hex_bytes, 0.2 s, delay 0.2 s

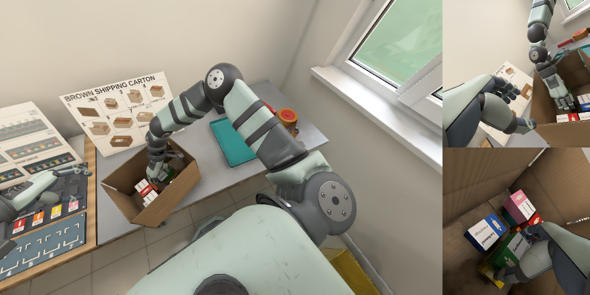R -237 596 230, 14 98 16, -60 21 -77, 59, tips 13 3 105, 18 75 105, 4 75 105, -11 74 102. L -373 393 121, 31 91 28, -16 34 -93, 48, tips 12 -9 105, 17 -69 105, 4 -69 105, -10 -71 102. Base. Head -32 58. Camera 663, 0 85 52, 100 0 0

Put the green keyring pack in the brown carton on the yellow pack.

80080080080080080074280080080080080080080080080080080080080080080080080080065E800800800800800800800800800800800800800800800800800
